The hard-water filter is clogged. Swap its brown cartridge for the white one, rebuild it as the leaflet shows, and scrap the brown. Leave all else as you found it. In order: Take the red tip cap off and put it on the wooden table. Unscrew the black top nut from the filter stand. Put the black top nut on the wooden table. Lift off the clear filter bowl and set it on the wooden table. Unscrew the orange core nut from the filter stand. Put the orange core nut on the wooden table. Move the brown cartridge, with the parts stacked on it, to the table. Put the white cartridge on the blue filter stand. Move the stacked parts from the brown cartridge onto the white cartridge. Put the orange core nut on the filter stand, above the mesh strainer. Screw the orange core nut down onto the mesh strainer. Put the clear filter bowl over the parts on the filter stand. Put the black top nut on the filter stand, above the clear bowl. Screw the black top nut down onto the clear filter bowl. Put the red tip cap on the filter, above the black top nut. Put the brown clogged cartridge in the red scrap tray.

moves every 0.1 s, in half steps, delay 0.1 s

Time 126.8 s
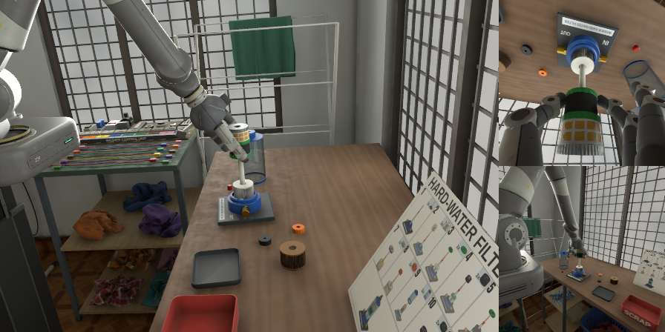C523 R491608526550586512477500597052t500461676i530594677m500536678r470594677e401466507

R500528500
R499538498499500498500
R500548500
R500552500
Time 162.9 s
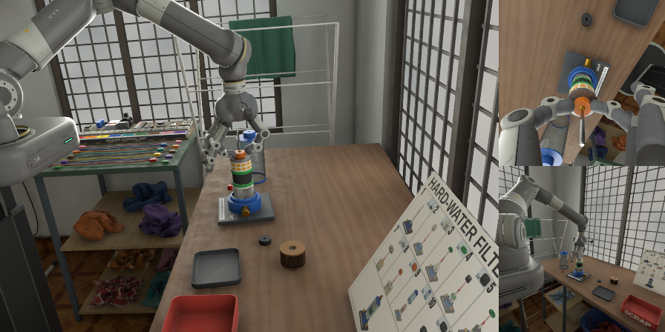C523 R492610525501600500405501470024t500476656i530595676m500524661r470594676e408498556

Rt500502499m500493497
Rt500499500m500500501
Rt500498500m500502500
R498498511t500497500m500502500
R499474506t500496500m500502499
R499448498t500491501i500510495m500507499r500510495
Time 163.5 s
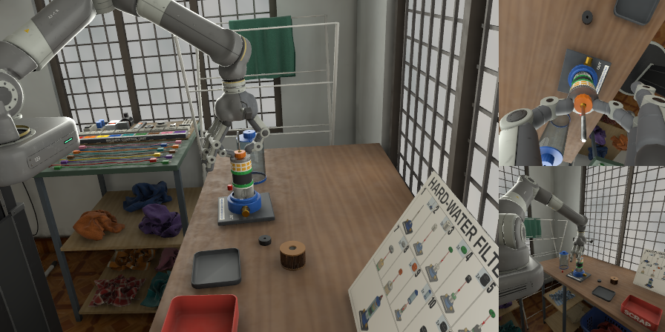C523 R492609527500600500405500470030t500474656i530595676m500527662r470594676e407497556

R498428497t500490502i500517491m500509499r500520489
R499422498t500492501i500521487m500506499
R501428502499492503500i500517487r500514491
R501442509499478503500i500512490r500511492
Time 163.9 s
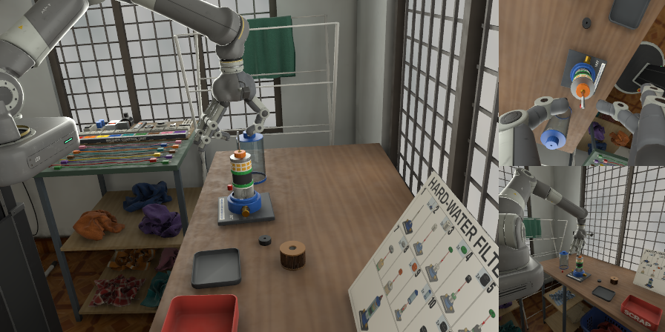C523 R492593526501600500405501469047t500465657i530614666m500535660r470612666e402489552

R503458527500452500500r500509493
R505470544500428500500i500504496r500507495
R505482556498416501500i500502498
R506494562500410500500i500502499
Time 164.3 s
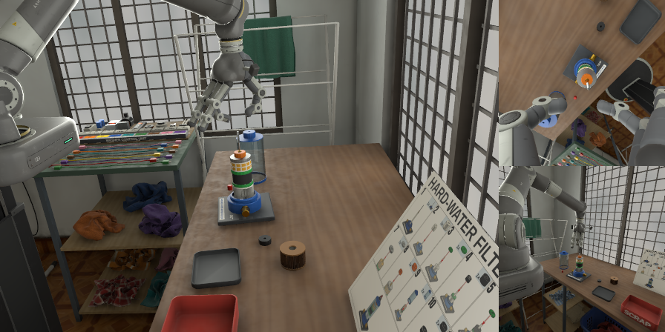C523 R493584533500600500426500432048t500464657i530623658m500535660r470624658e400483547

R506502565500410500500
R506506565500410500500
R507514564501410502500
R506518562501412502500e515510498
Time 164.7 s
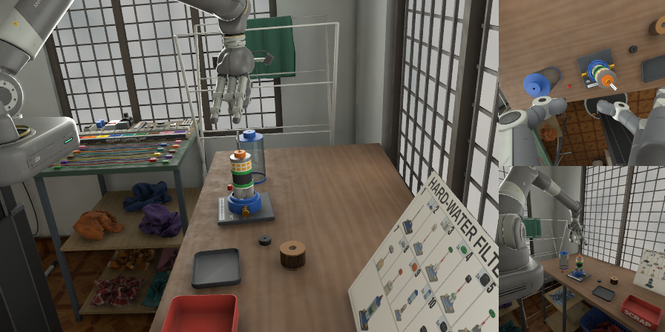C523 R494585548500600499489499401048t500464657i530625657m500535660r470624657e402483544

R504522559502412499500e513510499
R504526559502410499500e517510496
R505530556502410499500e522514498
R507534555502412499500
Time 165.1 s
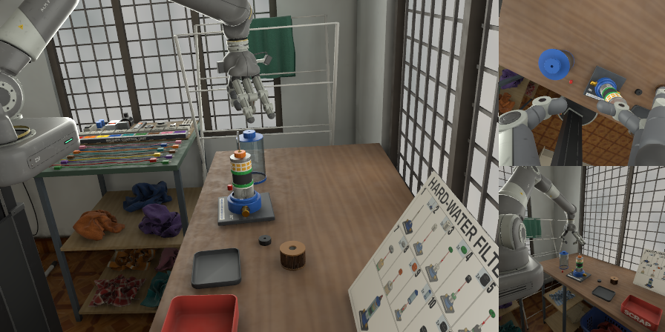C523 R496590561500600499556499417048t500464657i530625657m500535660r470624657e406486544

R507536555502412499500
R505538553500410500500
R504542552500410500500
R505544549503416501500
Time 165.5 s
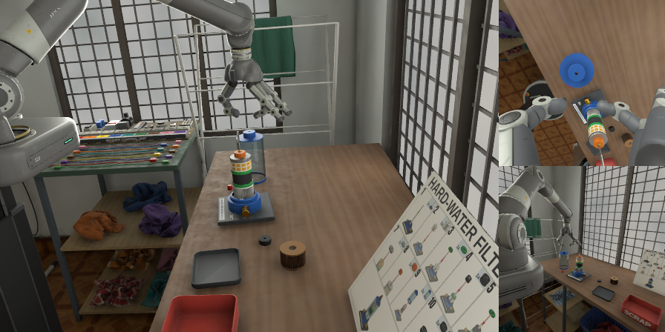C523 R497599574500600499596500473048t500464657i530625657m500535660r470624657e412491544

R504540536503436501500
R501532521502460499500
R499518510502480499500
hold
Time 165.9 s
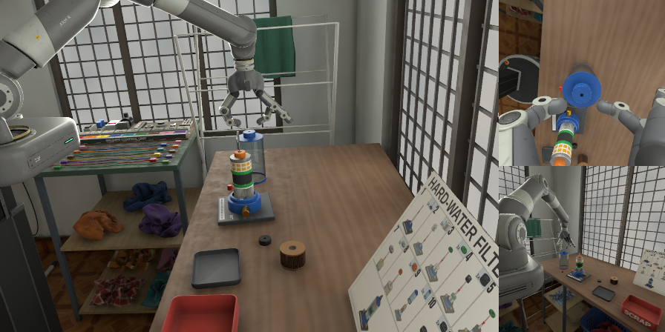C523 R498607581500600500599500516048t500464657i530625657m500535660r470624657e416496545

hold
hold
R500520500
R501540502
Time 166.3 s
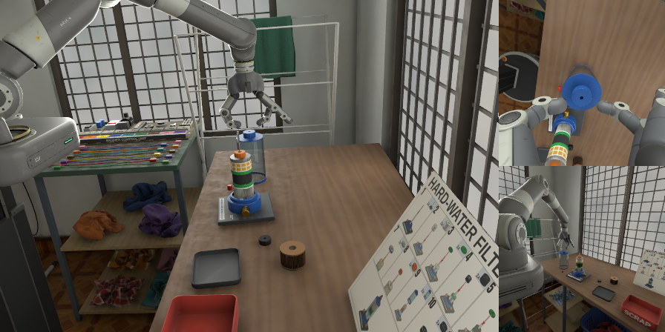C523 R498608581500600500599500517048t500464657i530625657m500535660r470624657e417496545

R501540502
R500526500
R499512498
hold
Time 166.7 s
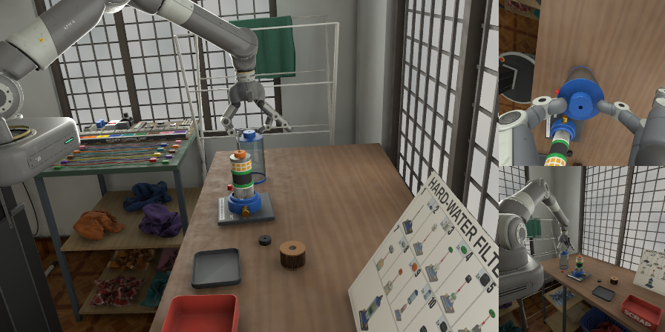C523 R498615581500600500599500517048t500464657i530625657m500535660r470624657e418500546

hold
Rt500503500m500495500
Rt500504500
Rm500495500
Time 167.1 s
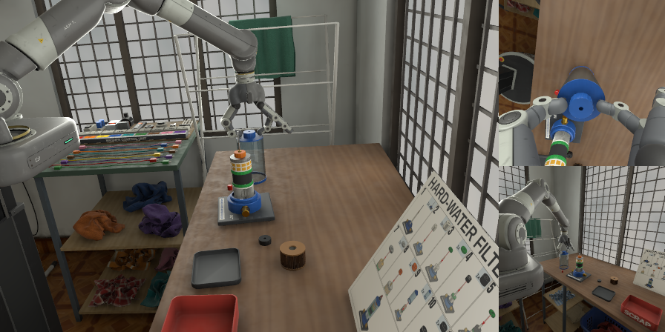C523 R498615581500600500599500517043t500466657i530625657m500532660r470624657e418499546

Rt500506500m500495500
Rm500495500
Rt500500501m500495500
Rt500500499m500497499
Rt500503498i500497503m500494497r500497503
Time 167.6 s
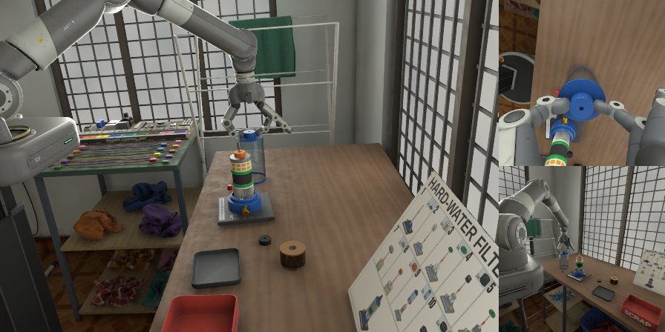C523 R498615581500600500599500517036t500468658i530625657m500527661r470624657e418499546

Rt500507497i500493506m500490495r500493506
Ri500492507m500490495r500493506
R500492500t500508498i500492506m500489496r500492506
R500484500i500492506r500492506
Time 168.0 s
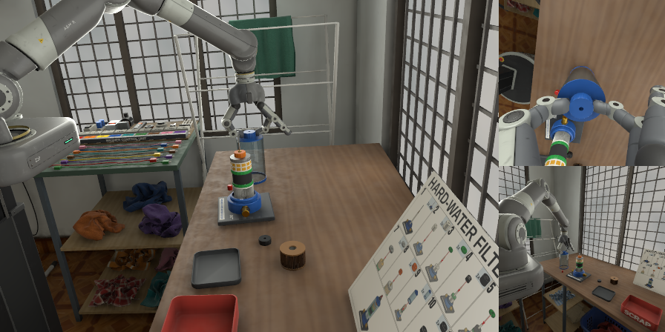C523 R498615581500600500599500517034t500470657i530616664m500526659r470617664e418499546

R499472498i500492506r500492506
R499466498i500492505m500488495r500492505
R500464500
R500470500
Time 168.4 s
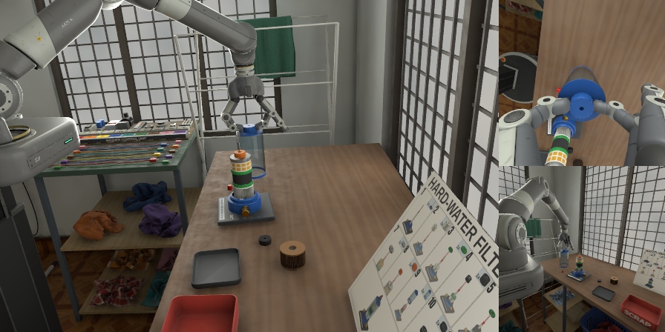C523 R498608581500600501599500517034t500470658i530606671m500527660r470606671e417496544

R500484500i500495503r500494503
Ri500494503r500493504
hold
Ri500496502r500495502
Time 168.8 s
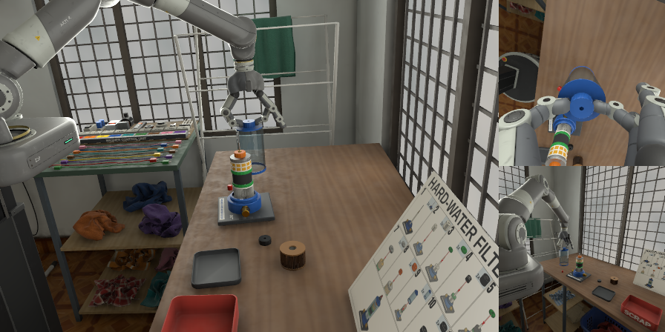C523 R498607581500600500599500517034t500470658i530600674m500527660r470600674e416496544

R499494498i500496502
R497478492e489490502
R498456482i500497501r500498501e484476494
R495432470499498498500
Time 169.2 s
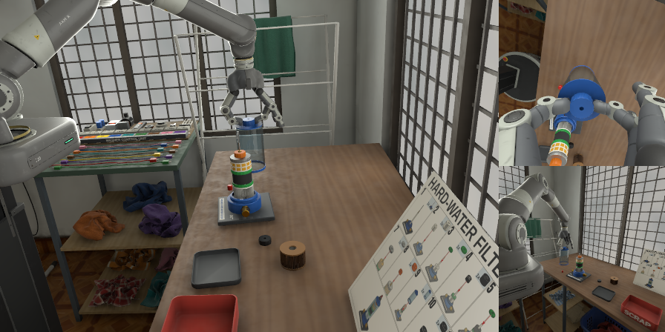C523 R498602580500600500599500517034t500470658i530596676m500527660r470596675e414493544

R497416457
R494404449498498501500
R494400442499496503500
R494402435
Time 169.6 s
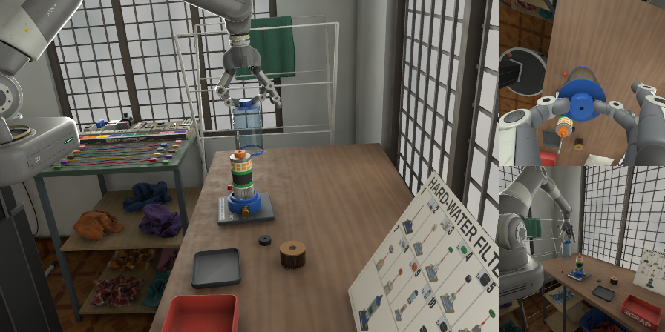C523 R496582569501600500598499519034t500470658i530595676m500527660r470595676e408481535

R493404429498498501500
R491410423498498501500
R490420414498498501500
R492432405498496501500
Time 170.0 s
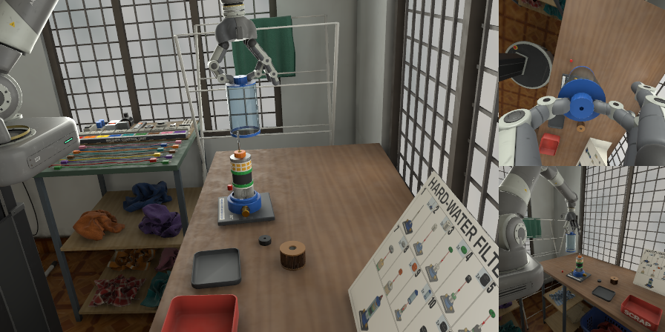C523 R494562552501600500598499521034t500470658i530595676m500527660r470595676e401471525

R492442401
R490456407499498503500
R491468418
R493482440
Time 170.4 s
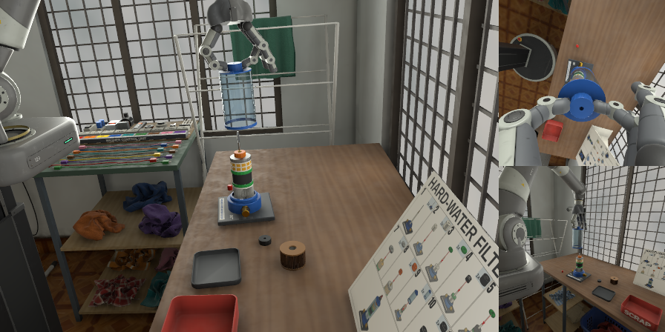C523 R492552532500600501597499523034t500470658i530595676m500527660r470595676e396465515

R497490462
R498500482498498501500
R500506496
R500508500
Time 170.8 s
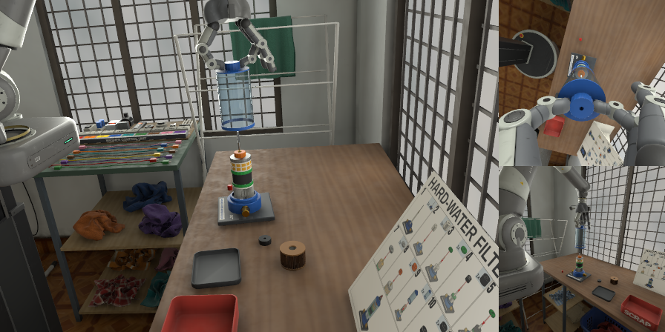C523 R492552526500600500597500523034t500470658i530595676m500527660r470595676e396464513

R500506500
hold
R500500500
hold
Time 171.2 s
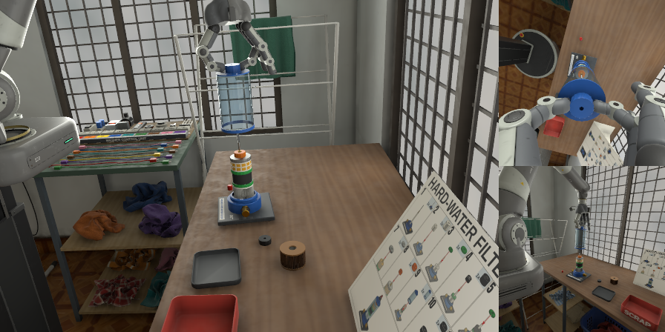C523 R492553526500600500597500523034t500470658i530595676m500527660r470595676e396464513

hold
R499514498
R499530498e501504509
R499548498
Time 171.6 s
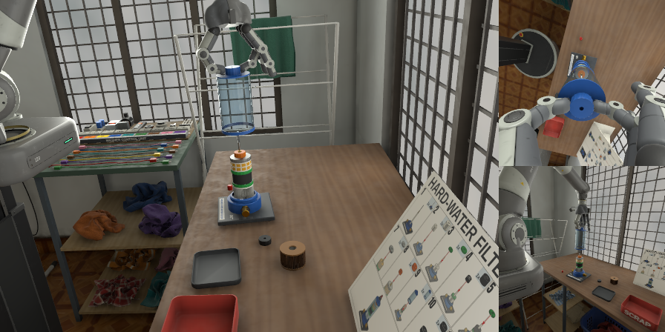C523 R492556526500600500597500523034t500470658i530595676m500527660r470595676e396465514

R500562500
R500576500
R500586500
R499588498
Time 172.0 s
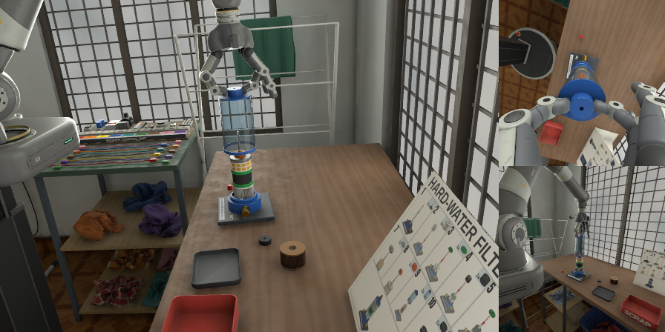C523 R492573526499600500597501523034t500470658i530595676m500527660r470595676e401468516

R497582499
R499566498
R500548500
R500532500
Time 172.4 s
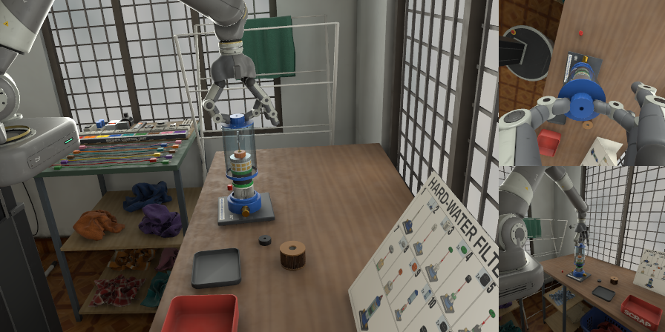C523 R492589526499600500597501523034t500470658i530595676m500527660r470595676e406472518

R497522499
R497518499
R500516500
R500510500
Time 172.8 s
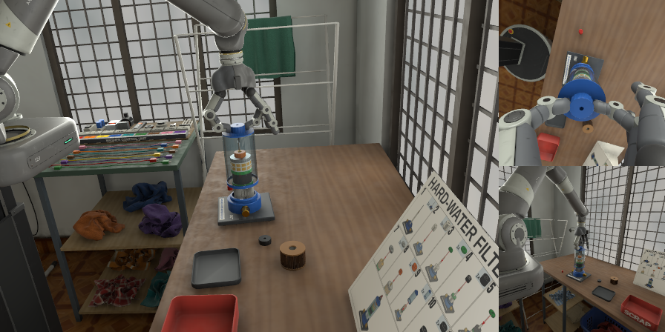C523 R492593526500600500597500523034t500470658i530595676m500527660r470595676e408473519

hold
hold
hold
hold
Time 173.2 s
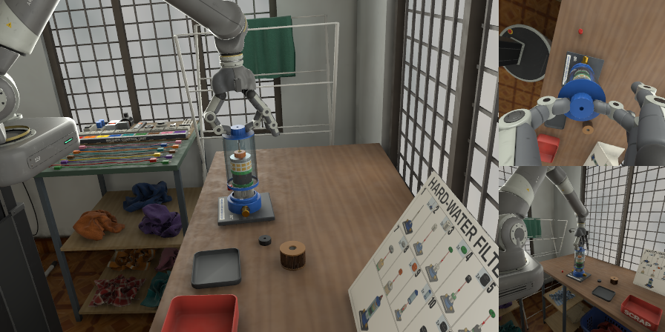C523 R491594526500600500597500523034t500470658i530595676m500527660r470595676e408473519

R500514500
R500528500
R500530500e510512512
R500526500
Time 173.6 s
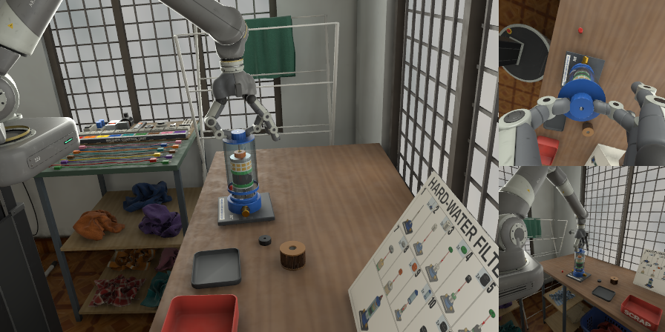C523 R492599526500600500597500523033t500470658i530595676m500527660r470595676e410475520

R500520500
R500516500
R500516500
R500514500
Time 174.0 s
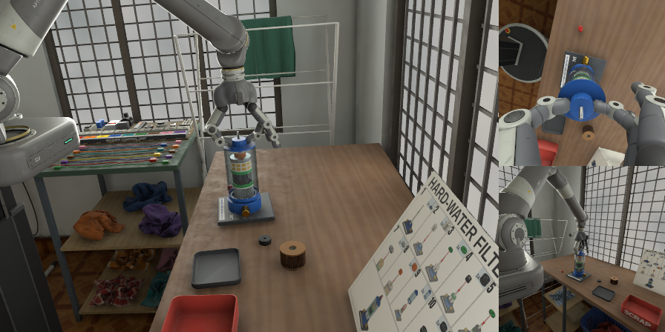C523 R492603526500600500597500523033t500470658i530595676m500527660r470595676e411477521

hold
R500500500
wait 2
R500502500t500504498m500494498
Rt500501500m500499500
Rt500498500m500501500
R500496500t500497500m500502500
